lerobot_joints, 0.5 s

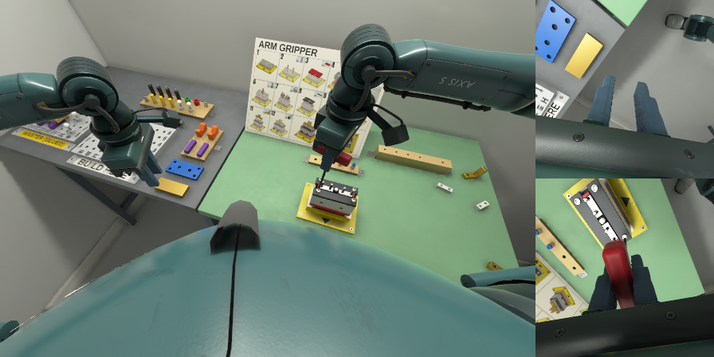R joints 85 48 -83 122 -91 95 -154, 372 -167 213, -1 0 -100, -73 68 0, 17. L joints 91 54 -96 118 -92 85 -26, 399 211 182, 0 0 -100, -100 -1 0, 24. Torso joints 491. Base. Head -6 55. Camera 101 -8 558, 57 -6 -82, -11 -99 0
{"right_j1.pos": 84.8, "right_j2.pos": 48.3, "right_j3.pos": -82.9, "right_j4.pos": 122.4, "right_j5.pos": -90.9, "right_j6.pos": 94.9, "right_j7.pos": -153.5, "right_grip.pos": 15, "left_j1.pos": 91.1, "left_j2.pos": 54.1, "left_j3.pos": -96.4, "left_j4.pos": 117.6, "left_j5.pos": -92.1, "left_j6.pos": 85.0, "left_j7.pos": -26.1, "left_grip.pos": 22, "t1.pos": 490.8, "forward.pos": 0.0, "left.pos": 0.0, "turn_left.pos": 0.0, "pan.pos": -6.2, "tilt.pos": 54.9}

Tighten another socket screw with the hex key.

{"right_j1.pos": 83.1, "right_j2.pos": 48.5, "right_j3.pos": -83.9, "right_j4.pos": 122.3, "right_j5.pos": -93.1, "right_j6.pos": 93.6, "right_j7.pos": -151.2, "right_grip.pos": 0, "left_j1.pos": 91.1, "left_j2.pos": 54.1, "left_j3.pos": -96.4, "left_j4.pos": 117.6, "left_j5.pos": -92.1, "left_j6.pos": 84.9, "left_j7.pos": -26.1, "left_grip.pos": 22, "t1.pos": 490.8, "forward.pos": 0.1, "left.pos": -0.1, "turn_left.pos": 0.0, "pan.pos": -6.2, "tilt.pos": 54.8}
